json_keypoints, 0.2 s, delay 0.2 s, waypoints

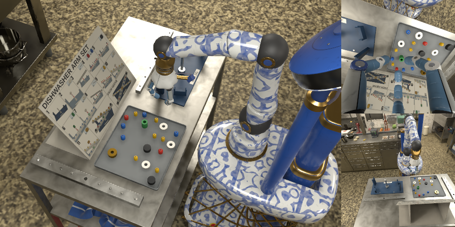R 392 23 190, -1 0 -100, 25 97 0, 35, tips 0 -29 145, 21 12 145, -21 12 145. Base. Camera 82 837 1360, 18 -53 -83, -93 -37 3
{"arm": {"points": [392.6, 22.5, 310.1, 384.9, -4.2, 190.2, 398.6, 49.4, 190.1], "thumb": [0.0, -28.8, 145.3], "index": [20.7, 12.2, 145.1], "middle": [-20.8, 12.2, 145.1]}, "base": [0.0, 0.0, 0.000]}

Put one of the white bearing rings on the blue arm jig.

{"arm": {"points": [390.5, 25.9, 262.3, 380.9, -2.7, 142.2, 400.8, 55.2, 142.4], "thumb": [0.0, -27.8, 145.3], "index": [25.0, 14.2, 146.6], "middle": [-25.0, 14.2, 146.6]}, "base": [0.3, -0.3, 0.000]}
